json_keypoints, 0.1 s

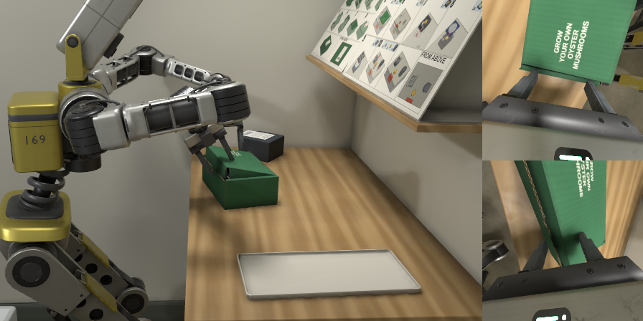R 401 0 889, 49 1 -87, 87 0 49, 61. L 467 163 875, 0 -35 -94, -100 -1 0, 90. Base. Camera 8 -1335 1356, 31 90 -31, 95 -31 3
{"right": {"points": [342.7, -1.1, 993.8, 366.0, -0.3, 869.4, 436.5, -0.5, 908.7]}, "left": {"points": [467.0, 205.2, 987.1, 412.5, 162.2, 874.8, 522.5, 163.4, 874.8]}, "base": [0.0, 0.0, 0.000]}

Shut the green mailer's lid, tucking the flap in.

{"right": {"points": [355.8, -2.0, 995.1, 355.1, -0.6, 867.7, 436.0, -0.3, 896.1]}, "left": {"points": [466.6, 204.6, 979.0, 412.0, 162.9, 866.3, 522.1, 164.2, 866.2]}, "base": [-0.1, 0.0, 0.000]}
